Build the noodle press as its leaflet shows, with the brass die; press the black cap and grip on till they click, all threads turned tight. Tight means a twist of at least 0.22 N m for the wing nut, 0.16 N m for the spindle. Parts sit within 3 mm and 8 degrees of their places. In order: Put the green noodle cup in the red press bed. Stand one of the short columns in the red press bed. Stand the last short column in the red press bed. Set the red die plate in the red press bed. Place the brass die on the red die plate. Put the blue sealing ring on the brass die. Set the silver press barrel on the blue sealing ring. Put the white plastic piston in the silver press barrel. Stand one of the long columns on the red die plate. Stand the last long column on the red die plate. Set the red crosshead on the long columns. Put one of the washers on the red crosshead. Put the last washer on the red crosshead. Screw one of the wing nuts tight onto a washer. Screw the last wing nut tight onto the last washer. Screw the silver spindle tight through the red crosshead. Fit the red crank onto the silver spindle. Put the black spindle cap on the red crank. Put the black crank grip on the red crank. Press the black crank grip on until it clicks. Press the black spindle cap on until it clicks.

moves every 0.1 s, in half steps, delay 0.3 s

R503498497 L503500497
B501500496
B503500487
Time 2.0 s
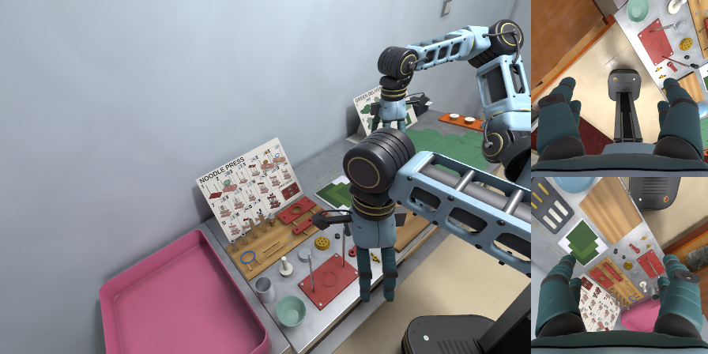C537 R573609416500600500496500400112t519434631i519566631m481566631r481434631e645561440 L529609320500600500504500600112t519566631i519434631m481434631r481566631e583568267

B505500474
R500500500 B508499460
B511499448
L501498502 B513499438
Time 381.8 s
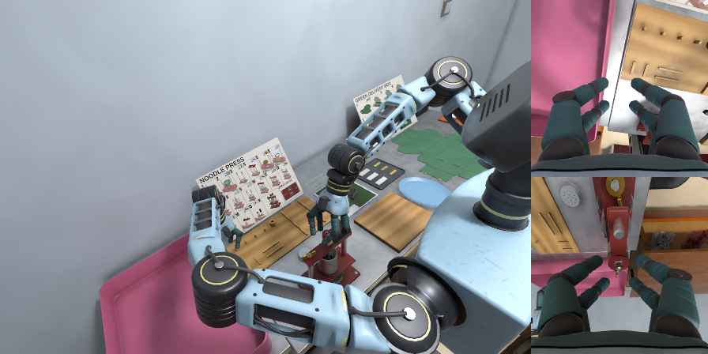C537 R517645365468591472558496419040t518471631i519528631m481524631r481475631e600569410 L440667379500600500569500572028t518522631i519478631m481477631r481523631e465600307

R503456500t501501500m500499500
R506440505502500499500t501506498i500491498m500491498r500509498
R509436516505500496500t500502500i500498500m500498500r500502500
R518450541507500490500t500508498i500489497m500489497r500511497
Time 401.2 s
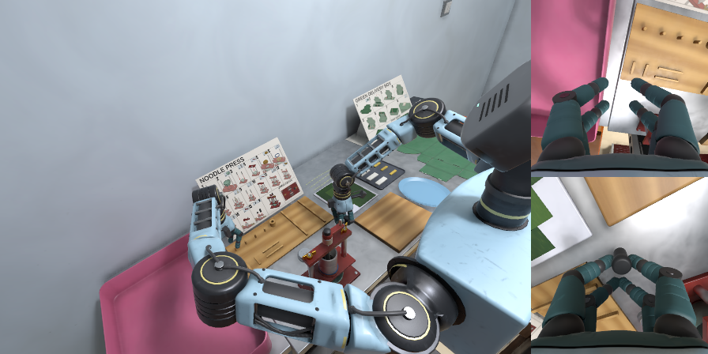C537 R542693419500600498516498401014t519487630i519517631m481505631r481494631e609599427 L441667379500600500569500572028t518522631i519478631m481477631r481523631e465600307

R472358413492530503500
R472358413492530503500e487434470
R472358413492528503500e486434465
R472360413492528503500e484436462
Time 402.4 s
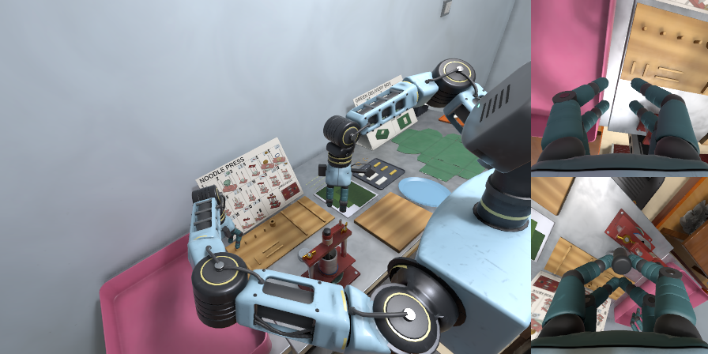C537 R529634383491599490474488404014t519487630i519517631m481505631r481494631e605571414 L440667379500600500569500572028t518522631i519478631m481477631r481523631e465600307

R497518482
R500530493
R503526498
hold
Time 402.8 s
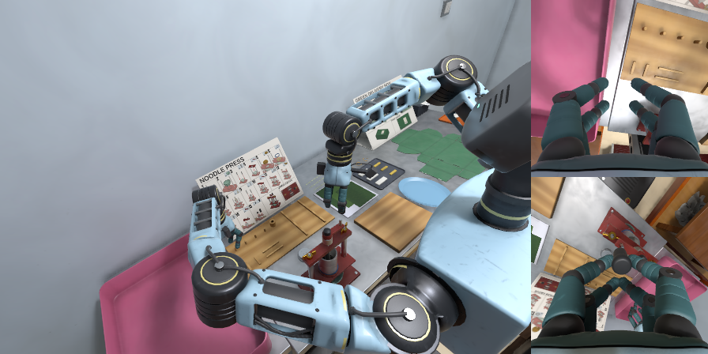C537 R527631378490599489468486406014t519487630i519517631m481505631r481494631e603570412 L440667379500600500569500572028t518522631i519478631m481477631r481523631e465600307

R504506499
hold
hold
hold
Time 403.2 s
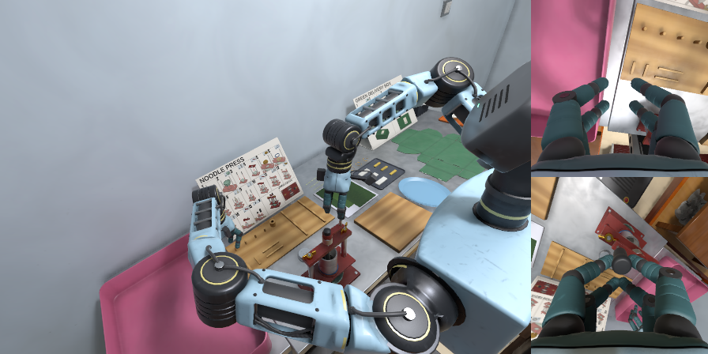C537 R527635377489599489467486407014t519487630i519517631m481505631r481494631e603571413 L440667379500600500569500572028t518522631i519478631m481477631r481523631e465600307

R502504499
R500506500499502498500
R500508500
R502506499
hold
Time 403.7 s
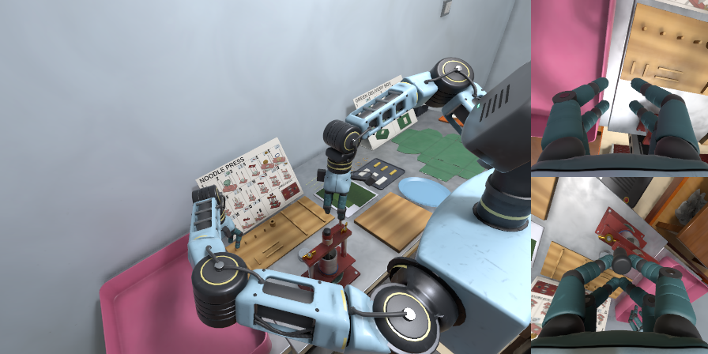C537 R527635377489599489467486407014t519487630i519517631m481505631r481494631e603571413 L440667379500600500569500572028t518522631i519478631m481477631r481523631e465600307

R503504498
R503504498
R502506499
R503506500
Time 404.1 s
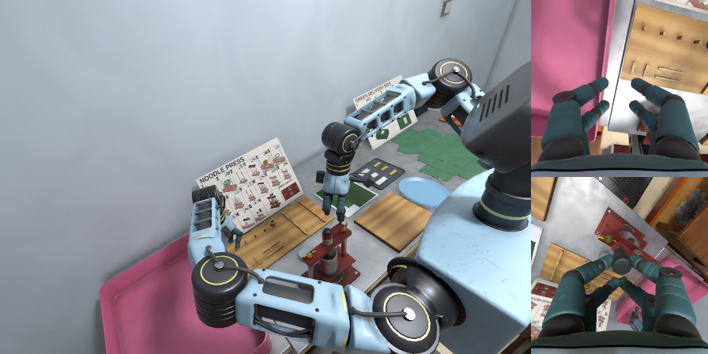C537 R526636377490599488466486407014t519487630i519517631m481505631r481494631e602571413 L440667379500600500569500572028t518522631i519478631m481477631r481523631e465600307

R503506500
hold
hold
hold
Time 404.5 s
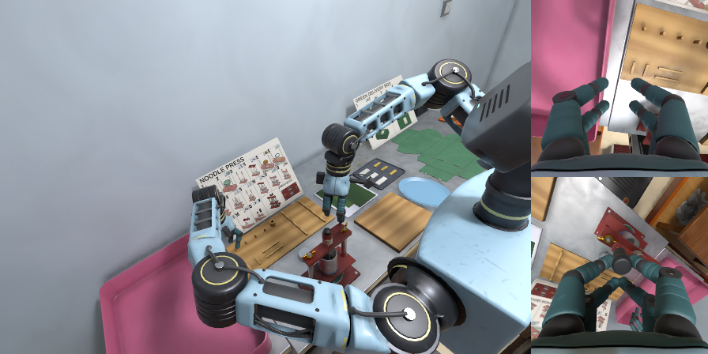C537 R526637377490599488466486407014t519487630i519517631m481505631r481494631e602572413 L440667379500600500569500572028t518522631i519478631m481477631r481523631e465600307

R502510499
R502520499t500510496i500480491
R502526499
R502522499
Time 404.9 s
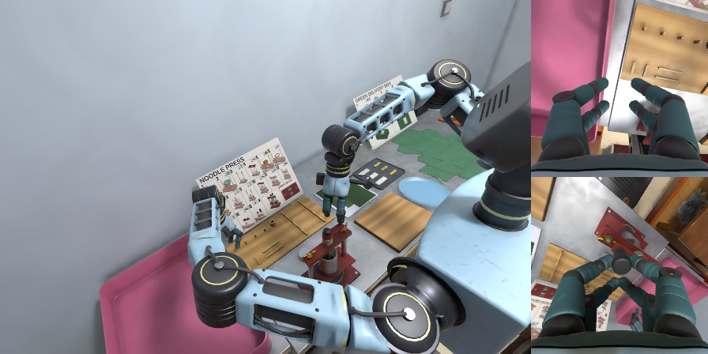C537 R526638377490599488466486407014t519487630i519517631m481505631r481494631e602572413 L440667379500600500569500572028t518522631i519478631m481477631r481523631e465600307

R502514499
hold
hold
Rt500508497i500485494m500485492r500515492
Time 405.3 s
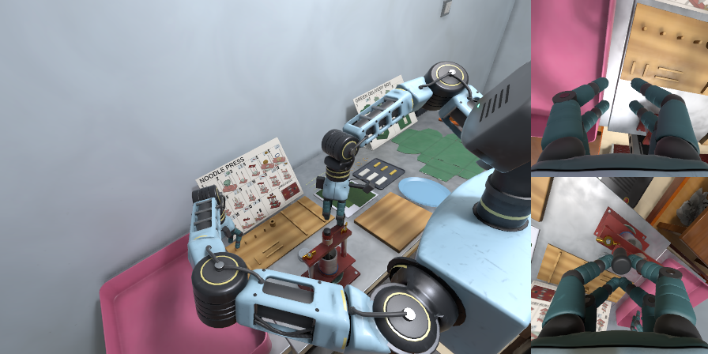C537 R526642377490599488466486407014t519487630i519517631m481505631r481494631e601573413 L440667379500600500569500572028t518522631i519478631m481477631r481523631e465600307

R503500500t500503499i500495498m500495498r500505498
Rt500499500i500501500m500501500r500499500
R503496500t500497500i500503500m500503500r500497500
R503484498t500495500i500504500m500505500r500495500
R503468498t500486500i500513500m500519500r500483500
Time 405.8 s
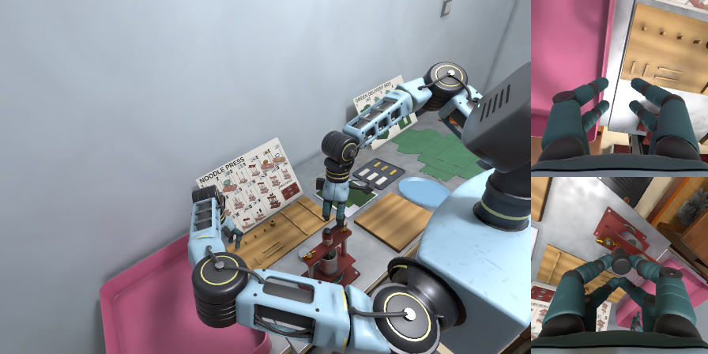C537 R526642377490599488466486407016t519486630i519518631m481506631r481493631e601573413 L440667379500600500569500572028t518522631i519478631m481477631r481523631e465600307

R503456498502500499500t500489501i500510500
R503454498505500496500t500495500i500504500
R505466496513500488500i500498500
R504478495520500483500t500501500
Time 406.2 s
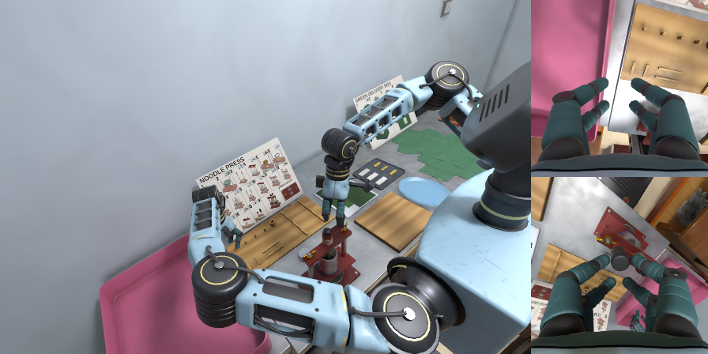C537 R526638377490599489466486407037t519475631i519528631m481519632r481481632e601572413 L440667379500600500569500572028t518522631i519478631m481477631r481523631e465600307

R504490495516500485500
hold
R504498499503500498500
Rt500505500i500495500m500494499r500506499
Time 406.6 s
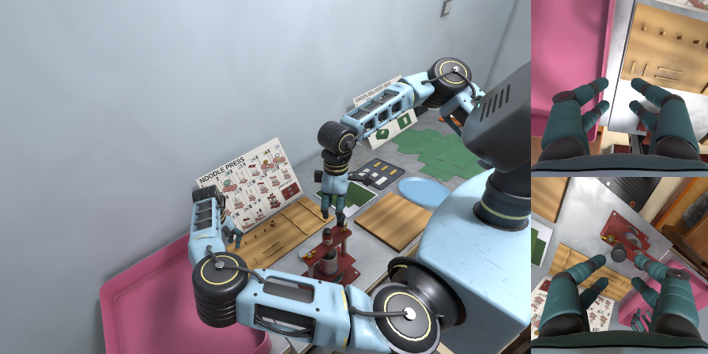C537 R526633376498600497466496406036t519475631i519526631m481525631r481475631e598569408 L440667379500600500569500572028t518522631i519478631m481477631r481523631e465600307

hold
Rt500505500i500495500m500494500r500506500
Rt500505500i500495500m500495500r500505500
Rt500504500i500495500m500496500r500504500
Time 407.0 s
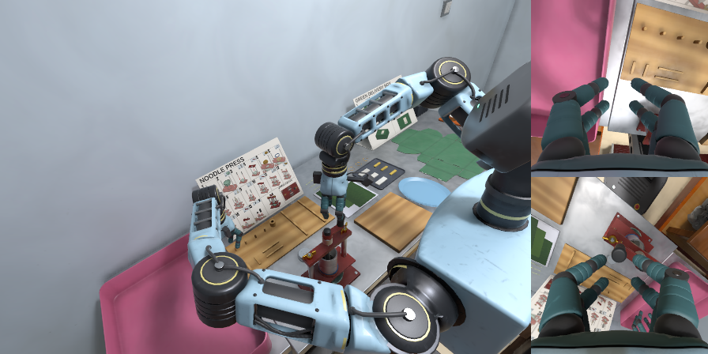C537 R526633377499600498466498406029t519478631i519523631m481522631r481479631e597568407 L441667379500600500569500572028t518522631i519478631m481477631r481523631e465600307

Rt500505500i500495500m500495500r500505500
Rt500505500i500495500m500495500r500505500
Rt500504500i500495500m500495500r500505500
Rt500505500i500495500m500495500r500505500
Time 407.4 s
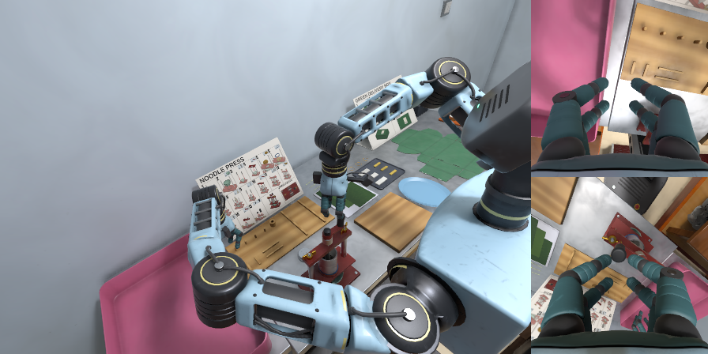C537 R526633376499600498466498406018t519483631i519517631m481517631r481484631e597568407 L440667379500600500569500572028t518522631i519478631m481477631r481523631e465600307

Rt500505500i500495500m500495500r500505500
Rt500505500i500495500m500495500r500505500
Rt500505500i500495500m500495500r500505500
Rt500505500i500495500m500495500r500505500
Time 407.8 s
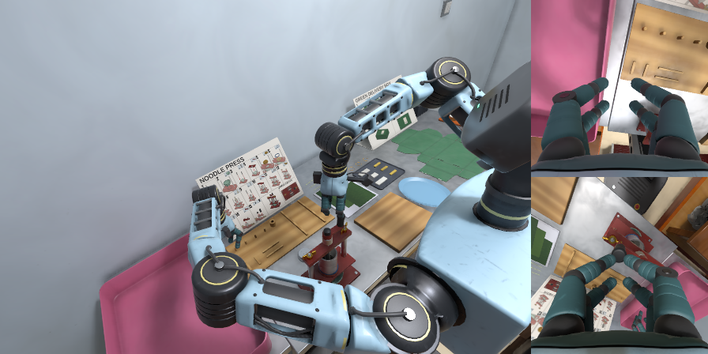C537 R526633376499600498466498406006t519489631i519512631m481511631r481490631e597568407 L440667379500600500569500572028t518522631i519478631m481477631r481523631e465600307

Ri500495500m500496500
R503500500t500508496i500487494m500487494r500513494
R504506499t500513493i500480489m500479489r500521489
R504512499t500507497i500490495m500489495r500511495
R504516499t500502499i500496498m500495498r500505498
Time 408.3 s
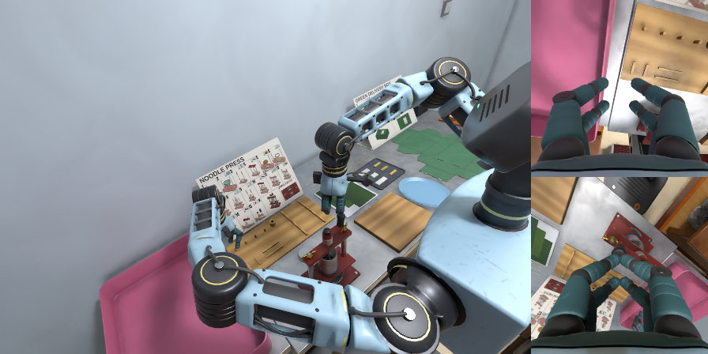C537 R526633376499600498466498406000t519494631i519507632m481507632r481494632e597568407 L440667379500600500569500572028t518522631i519478631m481477631r481523631e465600307

R503518498
R504522499m500495498r500505498
R504526499t500515492i500478488m500477486r500523486
R503532500t500526482i500463471m500462468r500538468
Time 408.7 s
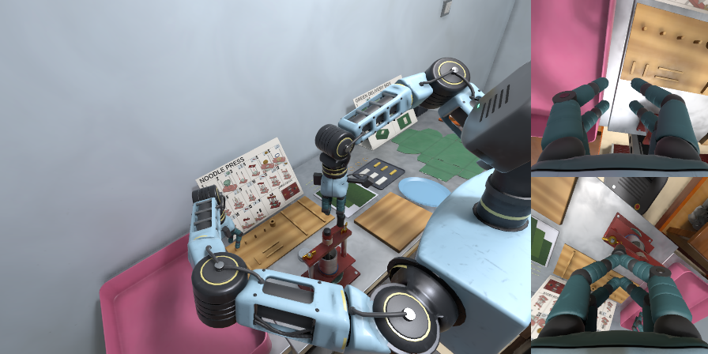C537 R526635376499600498466498406000t519494631i519506630m481506631r481494631e597569407 L441666379500600500569500572028t518522631i519478631m481477631r481523631e465600307

R503534500t500532475i500457458m500456455r500544455
Ri500458460m500457457
Ri500458461m500457457
Rt500531477r500543456
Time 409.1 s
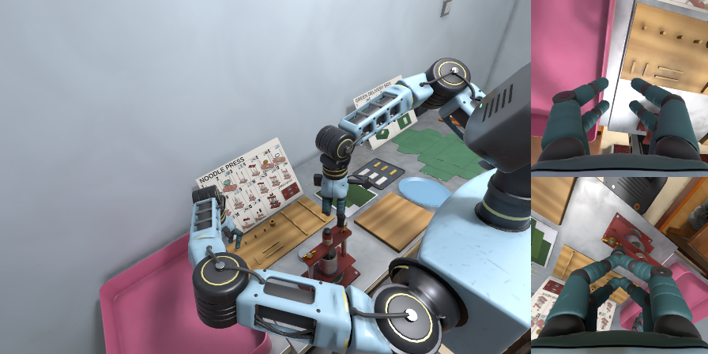C537 R526635376499600498466498406000t519496629i519505629m481505630r481496631e596569408 L441666379500600500569500572028t518522631i519478631m481477631r481523631e465600307

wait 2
R504516502t500529480i500460466m500459462r500541462
R502500503t500517491i500474484m500473481r500527481
R502486503t500501500i500496499m500495497r500504497
R502474503t500495502i500505503m500505501r500495501
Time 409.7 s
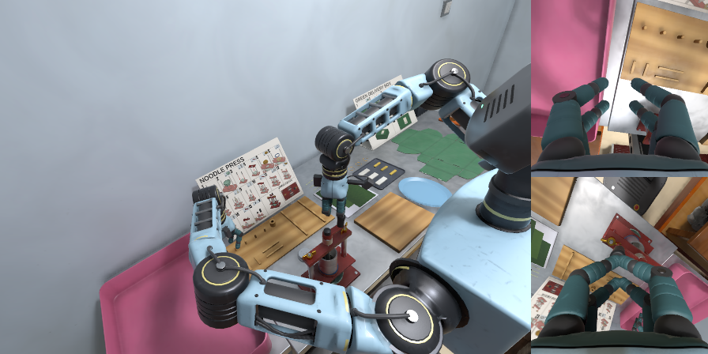C537 R526635376499600498465498406000t519496629i519504628m481505630r481496630e596570408 L441667379500600500569500572028t518522631i519478631m481477631r481523631e465600308

R503472500i500504502
Rr500497500
R505490496
hold
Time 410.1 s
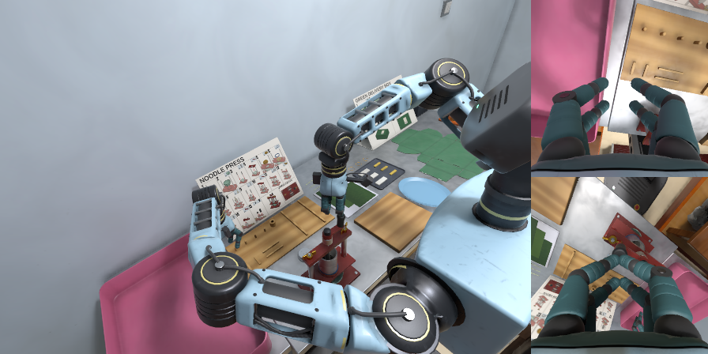C537 R526633377499600498466498406000t519492631i519508631m481508631r481492631e597568407 L440667380500600500569500572028t518522631i519478631m481477631r481523631e465600307

R503498500
hold
hold
hold
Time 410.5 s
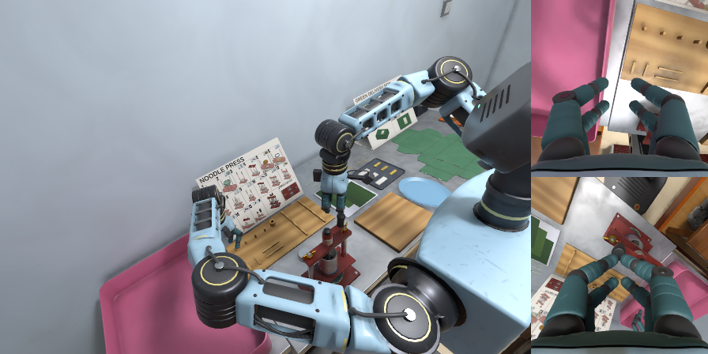C537 R526631376499600498466498406002t519491631i519509631m481510631r481491631e597568407 L440666379500600500569500572028t518522631i519478631m481477631r481523631e465600307

R491498492t500505500i500495500m500494500r500504500
R478496484
R460498470r500504500
R450506463t500505497i500492496m500492496r500507497
R450522463t500505498i500492497m500493497r500507498
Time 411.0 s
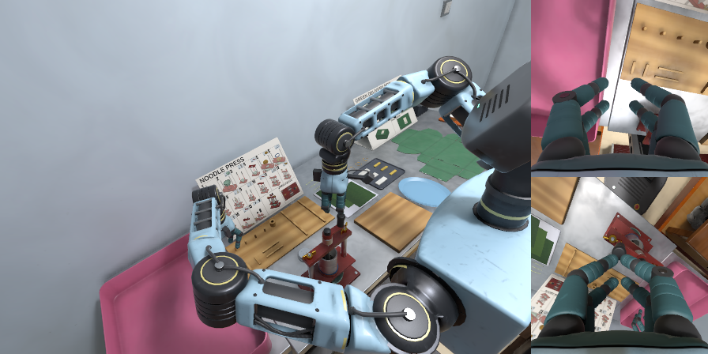C537 R526631376499600498466498406000t519493631i519507631m481507631r481492631e596568406 L441666379500600500569500572028t518522631i519478631m481477631r481523631e465600307

R460538470
R477544482
R492540493r500506497
R502530499t500504498i500494497m500494497r500505497
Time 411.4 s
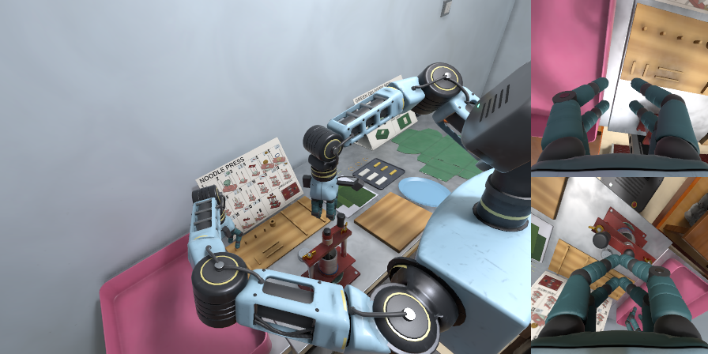C537 R517633370500600498466498406000t519494631i519506632m481505631r481493631e587570401 L440667379500600500569500572028t518522631i519478631m481477631r481523631e465600307

R504524499t500503498
R503518498
R504522499
R504526502t500507497i500492497m500491496r500509496
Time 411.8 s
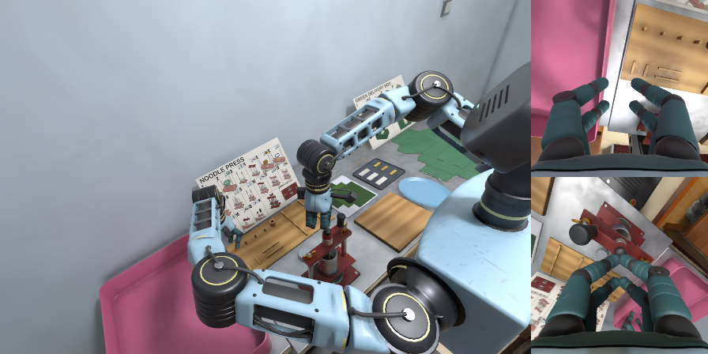C537 R515639369499600498466498406000t519494631i519506631m481506632r481493631e585572400 L441666379500600500569500572028t518522631i519478631m481477631r481523631e465600307

R504530502
hold
hold
hold
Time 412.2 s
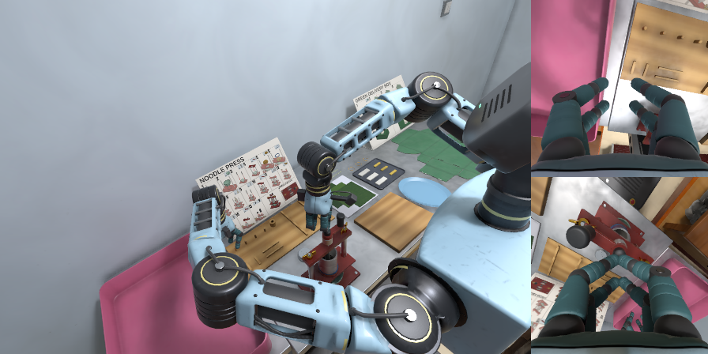C537 R515640369499600498465498406000t519493631i519505630m481505631r481493631e585573401 L441666379500600500569500572028t518522631i519478631m481477631r481523631e465600307

R504516499t500505498i500493498m500493496r500507497
R504500499t500496500i500504501m500504499r500497499
R506486501t500485501i500516502m500516500r500486500
R506470501t500482501i500520502m500519500r500482500
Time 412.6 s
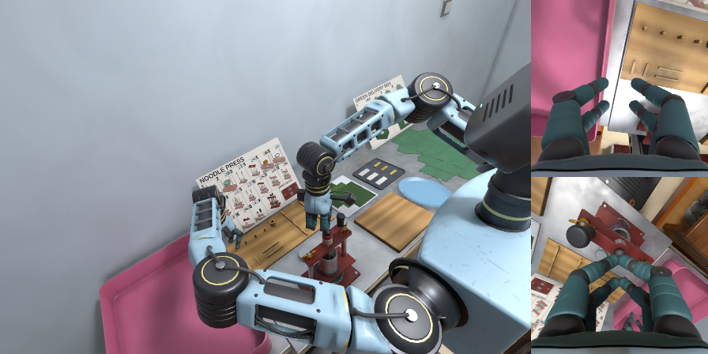C537 R515640369500600497466498406000t519493631i519505630m481505631r481493631e584573400 L441667379500600500569500572028t518522631i519478631m481477631r481523631e465600307

R504458499i500519501
R505460496i500509500
R503474498
R503486500
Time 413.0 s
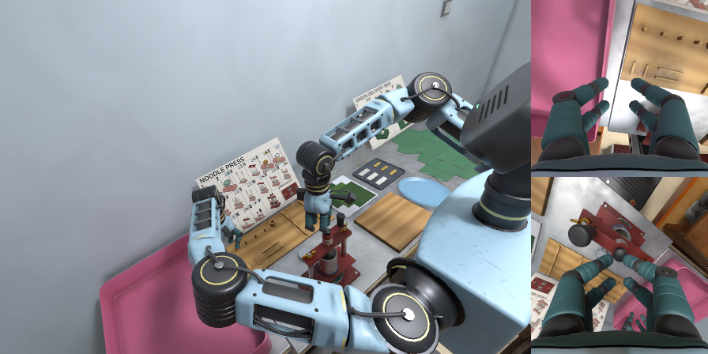C537 R515638369499600498466498406025t519478631i519519631m481519631r481481631e585572400 L440667380500600500569500572028t518522631i519478631m481477631r481523631e465600307

hold
hold
hold
hold
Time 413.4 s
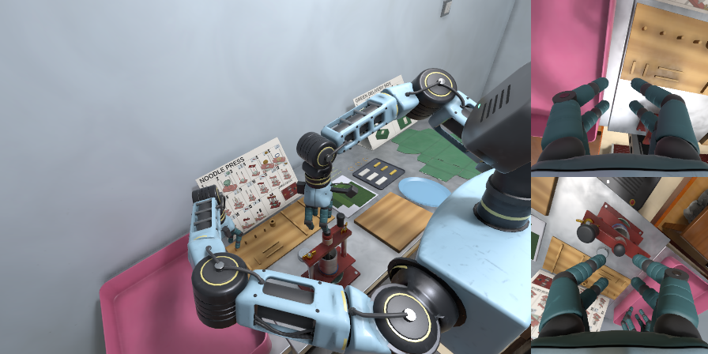C537 R515633369499600498466498406034t519475631i519525631m481525631r481475631e586571400 L440666379500600500569500572028t518522631i519478631m481477631r481523631e465600307

R504480499
R508462504
R520452517
R536460535t500494500i500506500m500506500r500494500
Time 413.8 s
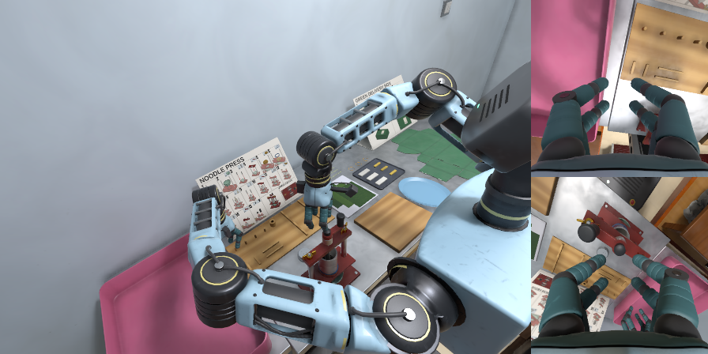C537 R515633369499600498466498406034t519475631i519525631m481525631r481475631e586570400 L440666379500600500569500572028t518522631i519478631m481477631r481523631e465600307

R560476563t500483500i500518500m500518500r500482500
R580492587t500483500
R596502605
R607506612e612506563
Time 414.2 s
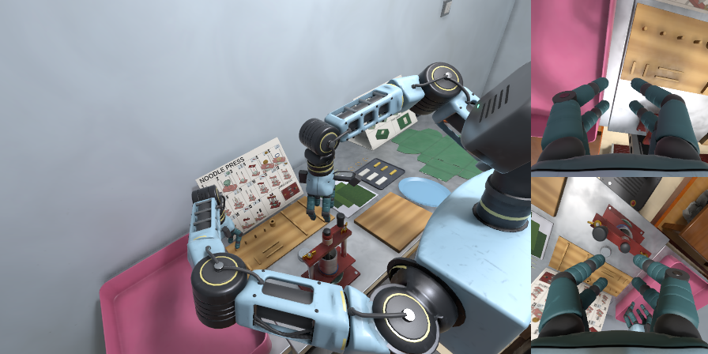C537 R519626374499600498466498406046t519468632i519530631m481531631r481470631e592568403 L440667379500600500569500572028t518522631i519478631m481477631r481523631e465600307

R609506616e616512555
R612506616500500497500e619518548
R610506617
R610508617
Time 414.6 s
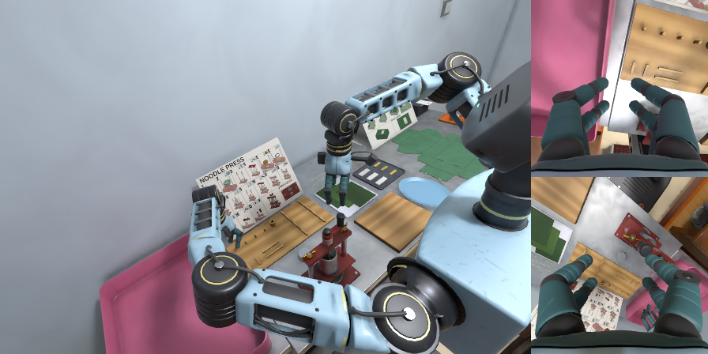C537 R535626392498600498466497406069t519457631i519542631m481542631r481458631e611568414 L441667379500600500569500572028t518522631i519478631m481477631r481523631e465600307

R610508617
R610508617
R610506617
R610506617
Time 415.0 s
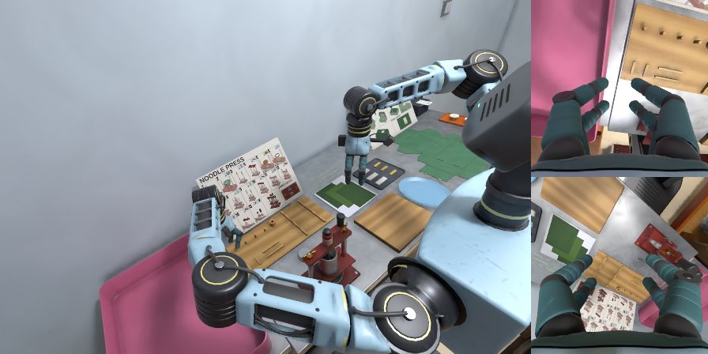C537 R553627412498600498466497406070t519457631i519542631m481543631r481457631e631574420 L441667379500600500569500572028t518522631i519478631m481477631r481523631e465600307

R609506616e582540496
R605508614
R593510598
R574514579
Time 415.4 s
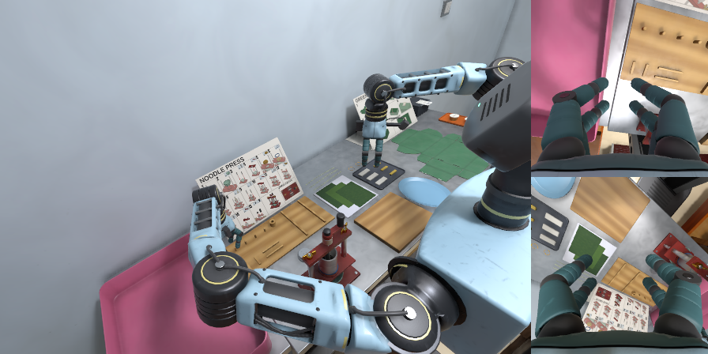C537 R571628431498600497466497406070t519457631i519543631m481543631r481457631e648582421 L441666379500600500569500572028t518522631i519478631m481477631r481523631e465600307

R550522550
R528530527
R513526510
hold
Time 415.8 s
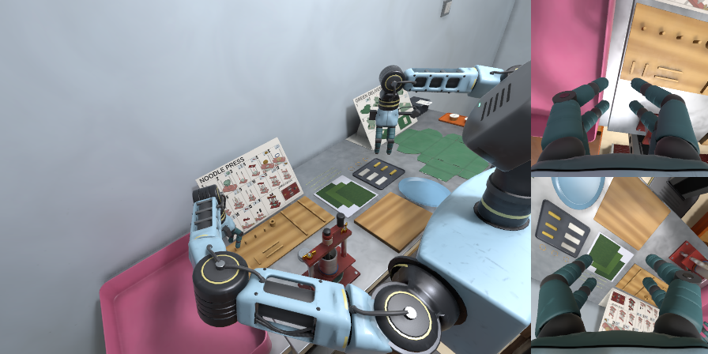C537 R584631446498600497466497406070t519457631i519543631m481543631r481457631e656587420 L441666379500600500569500572028t518522631i519478631m481477631r481523631e465600307

hold
hold
hold
hold
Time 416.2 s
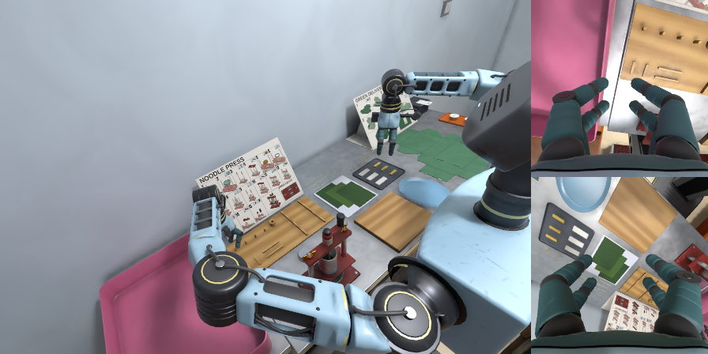C537 R586634447499600498466498406070t519457631i519543631m481543631r481457631e657589420 L441666379500600500569500572028t518522631i519478631m481477631r481523631e465600307

R499500498
R498500497
hold
hold
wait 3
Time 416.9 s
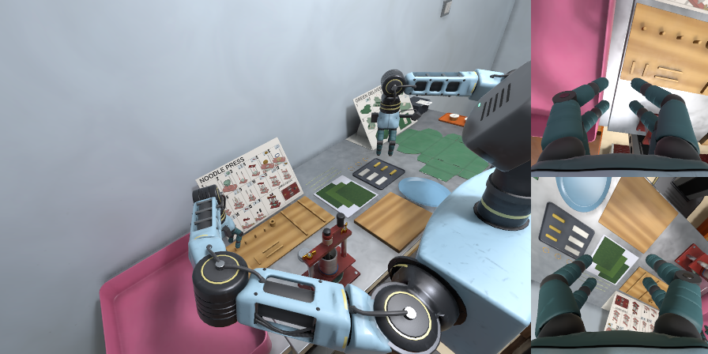C537 R585634447499600498466498406070t519457631i519543631m481543631r481457631e657589420 L441666379500600500569500572028t518522631i519478631m481477631r481523631e465600307

hold
hold
hold
hold
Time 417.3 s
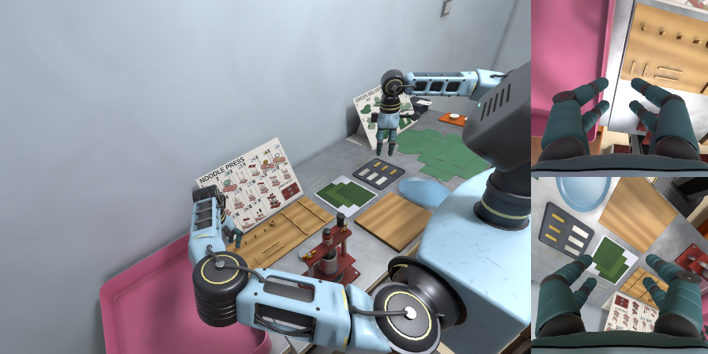C537 R585634447499600498466498406070t519457631i519543631m481543631r481457631e657589420 L441666379500600500569500572028t518522631i519478631m481477631r481523631e465600307

hold
hold
hold
